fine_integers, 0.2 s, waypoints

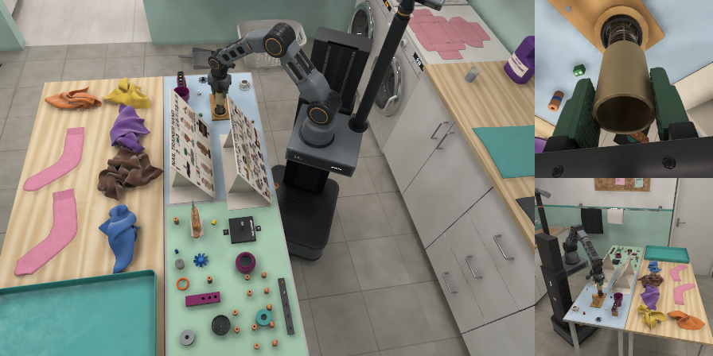R -43 -491 148, -1 -1 -100, 6 100 -1, 44. Base. Camera 1155 15 1347, -55 -11 -83, -29 95 7
-4344,-49113,14759,-946,-31353,136,4413,0,0,0

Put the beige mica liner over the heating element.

-4486,-49296,14749,-949,-31352,134,3425,-1,0,-1
